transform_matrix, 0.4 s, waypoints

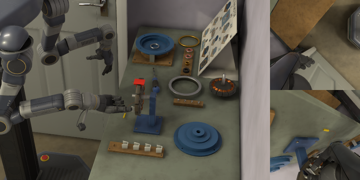R 456 -93 910, 100 7 0, -5 71 -70, 2, tips 15 34 125, 16 58 126, 6 43 75, -10 40 67, -22 39 60. L 188 423 743, -71 19 -68, -69 1 72, 96, tips 15 12 123, 21 -106 124, 4 -106 125, -12 -107 122, -28 -104 102. Base. Camera 718 -1451 2082, -14 78 -61, 99 17 0
right matrix: 0.044 -0.051 0.998 0.456 -0.701 0.710 0.067 -0.093 -0.712 -0.703 -0.004 0.910; gripper: 0.002; thumb: 0.015 0.034 0.125; index: 0.016 0.058 0.126; middle: 0.006 0.043 0.075; ring: -0.010 0.040 0.067; little: -0.022 0.039 0.060
left matrix: -0.140 -0.689 -0.711 0.188 -0.982 0.006 0.188 0.423 -0.125 0.725 -0.677 0.743; gripper: 0.096; thumb: 0.015 0.012 0.123; index: 0.021 -0.106 0.124; middle: 0.004 -0.106 0.125; ring: -0.012 -0.107 0.122; little: -0.028 -0.104 0.102
base: 0.000 0.000 0.000

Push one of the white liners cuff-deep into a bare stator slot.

right matrix: 0.041 -0.058 0.997 0.456 -0.708 0.703 0.070 -0.093 -0.705 -0.709 -0.012 0.908; gripper: 0.000; thumb: 0.015 0.039 0.123; ring: -0.010 0.041 0.066; little: -0.021 0.039 0.059
left matrix: -0.147 -0.696 -0.703 0.188 -0.982 0.017 0.188 0.423 -0.119 0.718 -0.686 0.743
